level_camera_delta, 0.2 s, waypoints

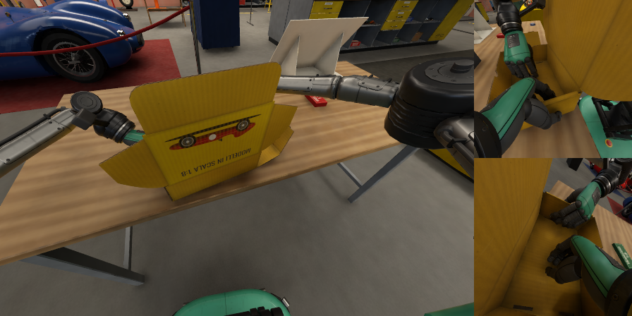R -35 392 344, 10 98 -18, -96 5 -28, 10, tips 15 35 125, 21 59 125, 4 60 125, -12 60 122, -27 61 110. L -166 371 253, 23 83 -51, -90 -1 -43, 21, tips 16 -29 124, 21 -65 125, 4 -65 126, -12 -48 115, -28 -67 110. Base. Head -9 35. Camera 1192, 3 76 65, 100 -3 0

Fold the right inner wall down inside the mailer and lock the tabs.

R502508502500500499504t500500500i500499500m499508504r499500500l500500500 L498515499497500500499t499499500i500500500m500500500r502510493l500501500 B500500500
